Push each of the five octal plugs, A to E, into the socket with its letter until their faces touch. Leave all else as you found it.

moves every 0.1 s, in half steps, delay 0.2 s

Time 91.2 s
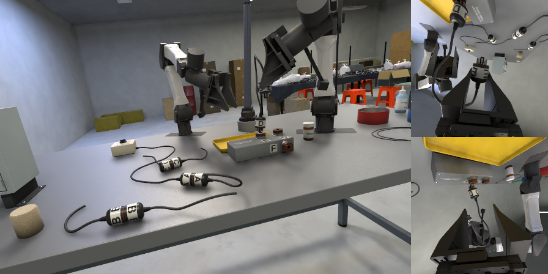C515 R517528431572547449556502583056 L535511398421553531473515405031

hold
hold
hold
hold
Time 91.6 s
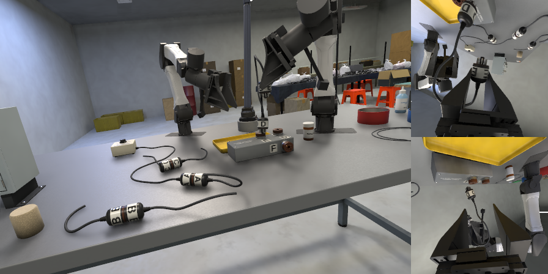C515 R517528431572547449556502583056 L535511398421553531473515405031

hold
hold
hold
hold
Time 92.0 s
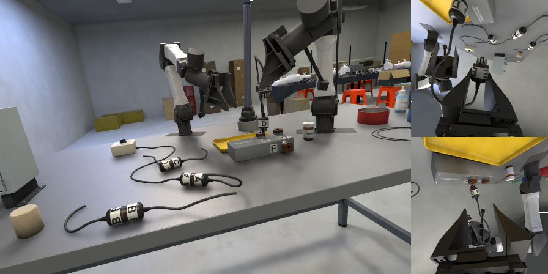C515 R517528431572547449556502583056 L535511398421553531473515405031

hold
hold
hold
hold
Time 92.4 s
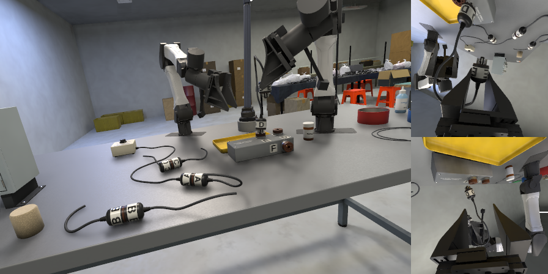C515 R517528431572547449556502583056 L535511398421553531473515405031

hold
hold
hold
hold
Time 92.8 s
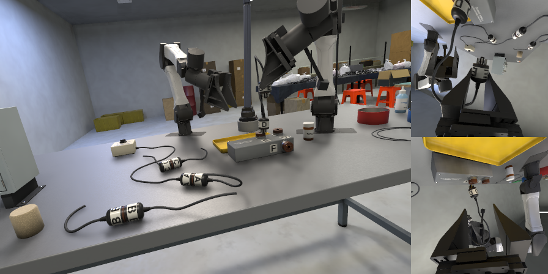C515 R517528431572547449556502583056 L535511398421553531473515405031

hold
hold
hold
hold
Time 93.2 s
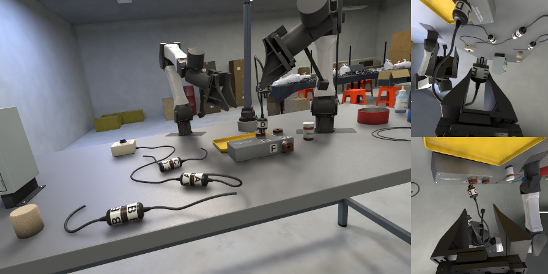C515 R517528431572547449556502583056 L535511398421553531473515405031

hold
hold
hold
hold
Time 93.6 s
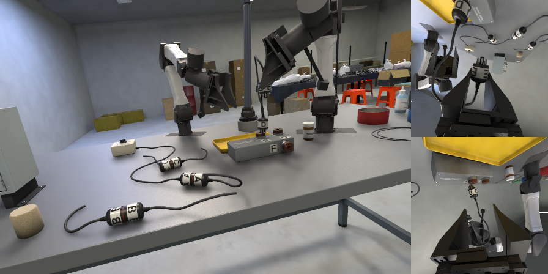C515 R517528431572547449556502583056 L535511398421553531473515405031

hold
hold
hold
hold
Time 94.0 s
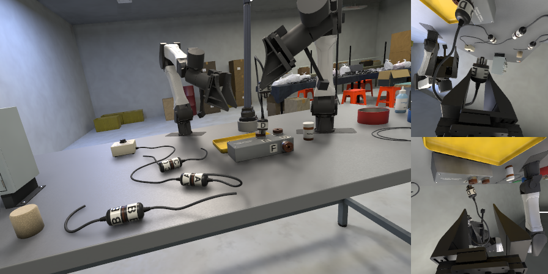C515 R517528431572547449556502583056 L535511398421553531473515405031

hold
hold
hold
R506506489495504505494
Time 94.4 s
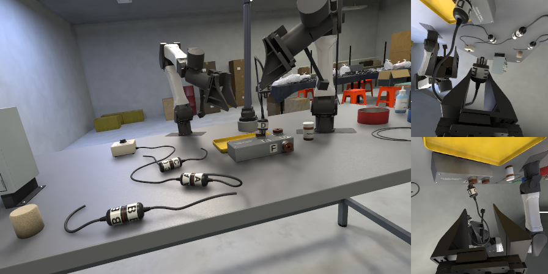C515 R517528431572547449556502583056 L535511398421553531473515405031

R511514482490508510500
R519522470484512513500
R525526461482512511500
R532530454481512509500
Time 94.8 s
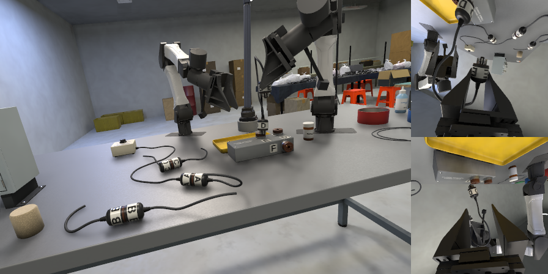C515 R518529428568547444559509580050 L535511398421553531473515405031

R536530451485512507500
R538528452489508506500
R539528454492506503500
R540524452
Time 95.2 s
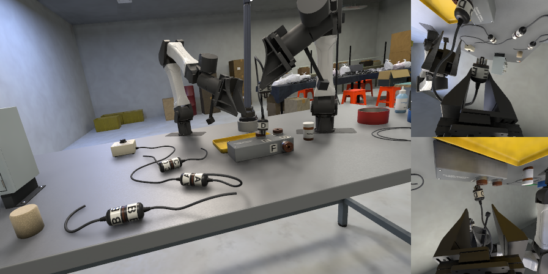C515 R524534420562545436564519575050 L535511398421553531473515405031

R542522452496502501500
R544520451
R542518454
R537514459
